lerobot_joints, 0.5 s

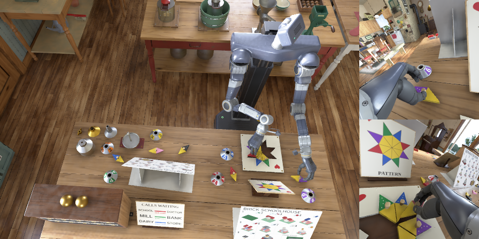R joints -2 27 -41 91 -25 -90 81, 540 -53 70, 27 10 -96, 77 -62 15, 6, tips 16 37 125, 24 59 125, 6 58 126, -10 43 56, -22 42 51. L joints 12 33 -19 72 -12 -54 51, 685 233 63, 36 -14 -92, -80 -56 -23, 33, tips 15 -23 125, 23 -70 125, 7 -71 126, -10 -40 66, -21 -39 60. Torso joints 579. Base. Camera 1218 -501 1664, -49 -4 -87, -7 100 -1
{"right_j1.pos": -1.8, "right_j2.pos": 26.9, "right_j3.pos": -41.2, "right_j4.pos": 90.8, "right_j5.pos": -25.3, "right_j6.pos": -90.0, "right_j7.pos": 80.9, "right_grip.pos": 7, "right_thumb_x.pos": 16.3, "right_thumb_y.pos": 36.6, "right_thumb_z.pos": 124.7, "right_index_x.pos": 24.3, "right_index_y.pos": 58.5, "right_index_z.pos": 125.3, "right_middle_x.pos": 6.5, "right_middle_y.pos": 57.6, "right_middle_z.pos": 125.8, "right_ring_x.pos": -10.0, "right_ring_y.pos": 42.6, "right_ring_z.pos": 56.1, "right_little_x.pos": -21.8, "right_little_y.pos": 41.6, "right_little_z.pos": 51.4, "left_j1.pos": 11.9, "left_j2.pos": 33.2, "left_j3.pos": -18.8, "left_j4.pos": 71.5, "left_j5.pos": -11.9, "left_j6.pos": -54.2, "left_j7.pos": 50.8, "left_grip.pos": 34, "left_thumb_x.pos": 14.9, "left_thumb_y.pos": -23.0, "left_thumb_z.pos": 124.5, "left_index_x.pos": 23.4, "left_index_y.pos": -70.5, "left_index_z.pos": 125.1, "left_middle_x.pos": 6.7, "left_middle_y.pos": -70.8, "left_middle_z.pos": 125.7, "left_ring_x.pos": -9.8, "left_ring_y.pos": -39.9, "left_ring_z.pos": 65.9, "left_little_x.pos": -21.1, "left_little_y.pos": -38.7, "left_little_z.pos": 59.8, "t1.pos": 579.2, "forward.pos": 0.0, "left.pos": 0.0, "turn_left.pos": 0.0}

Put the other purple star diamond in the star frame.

{"right_j1.pos": -0.1, "right_j2.pos": 25.2, "right_j3.pos": -42.0, "right_j4.pos": 89.6, "right_j5.pos": -24.0, "right_j6.pos": -85.6, "right_j7.pos": 76.0, "right_grip.pos": 0, "right_thumb_x.pos": 15.7, "right_thumb_y.pos": 49.0, "right_thumb_z.pos": 120.5, "right_index_x.pos": 23.1, "right_index_y.pos": 53.6, "right_index_z.pos": 123.6, "right_middle_x.pos": 6.1, "right_middle_y.pos": 49.6, "right_middle_z.pos": 122.2, "right_ring_x.pos": -10.1, "right_ring_y.pos": 42.6, "right_ring_z.pos": 56.1, "right_little_x.pos": -21.3, "right_little_y.pos": 41.3, "right_little_z.pos": 51.5, "left_j1.pos": 11.5, "left_j2.pos": 31.6, "left_j3.pos": -18.7, "left_j4.pos": 67.7, "left_j5.pos": -13.6, "left_j6.pos": -49.2, "left_j7.pos": 52.7, "left_grip.pos": 14, "left_thumb_x.pos": 15.0, "left_thumb_y.pos": -32.2, "left_thumb_z.pos": 124.5, "left_index_x.pos": 23.4, "left_index_y.pos": -62.6, "left_index_z.pos": 125.2, "left_middle_x.pos": 6.7, "left_middle_y.pos": -58.9, "left_middle_z.pos": 125.7, "left_ring_x.pos": -9.7, "left_ring_y.pos": -40.8, "left_ring_z.pos": 65.2, "left_little_x.pos": -20.9, "left_little_y.pos": -38.6, "left_little_z.pos": 59.8, "t1.pos": 579.2, "forward.pos": 0.0, "left.pos": 0.2, "turn_left.pos": 0.0}
